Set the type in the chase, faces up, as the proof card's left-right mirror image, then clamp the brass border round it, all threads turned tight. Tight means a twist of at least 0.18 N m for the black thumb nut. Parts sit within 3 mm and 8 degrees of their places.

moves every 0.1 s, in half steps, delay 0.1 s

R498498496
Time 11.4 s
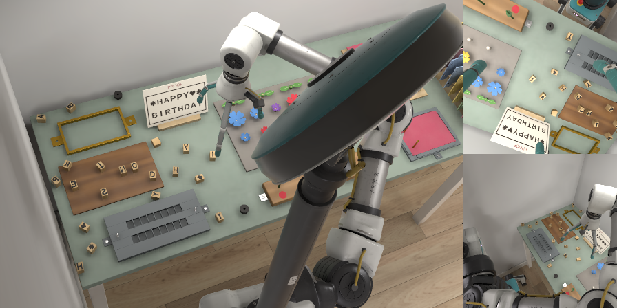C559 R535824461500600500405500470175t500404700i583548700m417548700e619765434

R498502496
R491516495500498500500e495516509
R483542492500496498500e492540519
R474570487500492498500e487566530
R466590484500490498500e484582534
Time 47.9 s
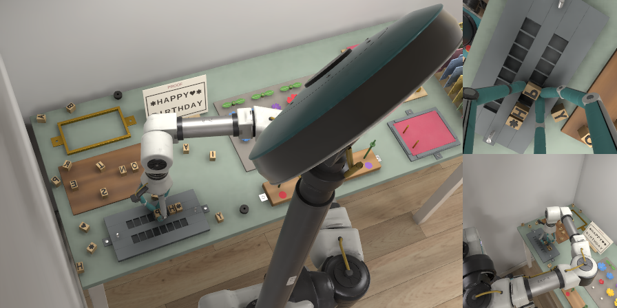C559 R492887426501600495463505593016t500469701i507503699m495503699e579804444

hold
hold
hold
Rt500495500i503501500m498501500
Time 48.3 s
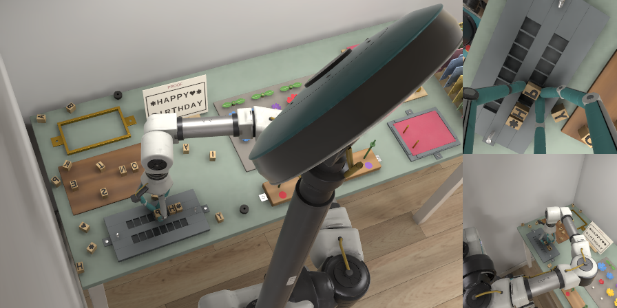C559 R493887426500600495463505593016t500469701i507503699m495503699e579804444

Ri502501499m498501499
Rt500495500i502501499
Rt500497499i503503500m497502500
Rm495503501
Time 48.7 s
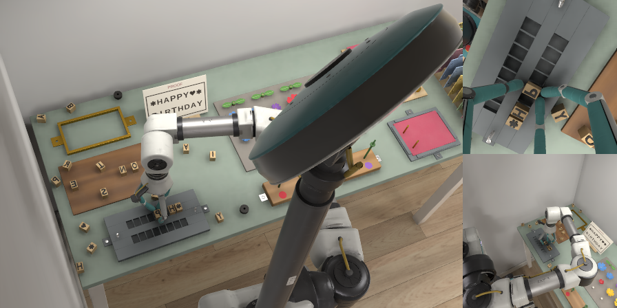C559 R493887426500600495463505593025t500463701i510504698m492505698e579804444

Rt500498499i502502501m496502501
Rt500499499
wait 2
R504476498
R512456497
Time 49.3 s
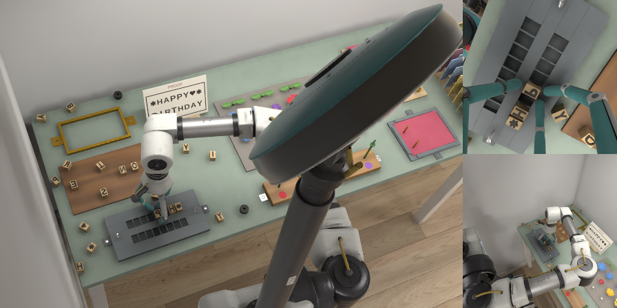C559 R493887426501600495463505593030t500462699i512506699m489507699e580803444

R544444497502498500500
R576450498502496502500
R606466498504494502500
R621480501504494500500
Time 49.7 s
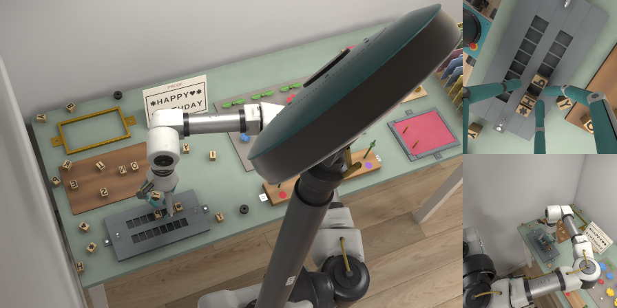C559 R500879426500600496462504592030t500462699i512506699m489507699e590799445

R627490500504494500500e620486497
R625496498504494500500
R620500497504494500500
R610504498504494500500
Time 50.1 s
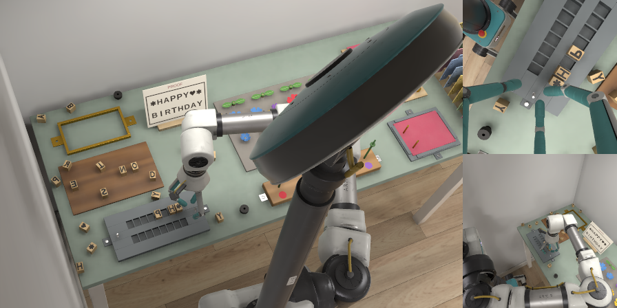C559 R521877427499600498458501591030t500462699i512506699m489507699e611797444

R588510498
R562516499
R534516496
hold
